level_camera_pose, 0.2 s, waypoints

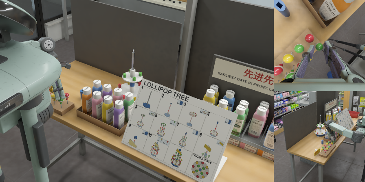R -335 844 1217, 22 94 -27, 24 -32 -92, 30. Base. Camera 946, 2 55 83, 100 -4 0
R416711554522594473524468408030 B500500500

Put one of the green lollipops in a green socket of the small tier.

R417714553521594473524468408030
